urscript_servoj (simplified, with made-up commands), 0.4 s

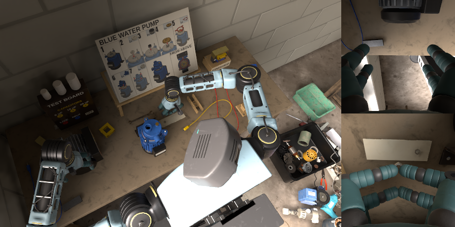R joints 84 34 -100 98 83 -77 -26, 464 -107 865, 0 0 -100, -3 100 0, 1, tips 19 -8 108, 19 9 108, -19 6 108, -19 -6 108. L joints 130 96 -117 128 95 -103 124, 341 369 1023, 0 0 -100, -1 -100 0, 86, tips 19 51 131, 19 -51 131, -19 -51 131, -19 51 132. Torso joints 697. Base. Camera -33 219 2009, 38 -25 -89, -48 -87 4
right: servoj([1.4665, 0.5901, -1.7439, 1.7088, 1.4454, -1.3498, -0.4565])
right: rq_move(254)
right: set_thumb([0.019, -0.008, 0.108])
right: set_index([0.019, 0.009, 0.108])
right: set_middle([-0.019, 0.006, 0.108])
right: set_ring([-0.019, -0.006, 0.108])
left: servoj([2.2773, 1.6675, -2.0397, 2.2374, 1.6658, -1.7897, 2.1590])
left: rq_move(59)
left: set_thumb([0.019, 0.051, 0.131])
left: set_index([0.019, -0.051, 0.131])
left: set_middle([-0.019, -0.051, 0.131])
left: set_ring([-0.019, 0.051, 0.132])
set_torso([0.697])
set_base([0.000, 0.000, 0.0000])

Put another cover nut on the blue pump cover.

right: servoj([1.6300, 0.5778, -1.6237, 1.7442, 1.6187, -1.5427, -0.4236])
right: rq_move(255)
right: set_thumb([0.019, -0.004, 0.106])
right: set_index([0.019, 0.003, 0.105])
right: set_middle([-0.019, 0.001, 0.104])
right: set_ring([-0.019, -0.001, 0.104])
left: rq_move(57)
left: set_middle([-0.019, -0.052, 0.131])
left: set_ring([-0.019, 0.052, 0.131])
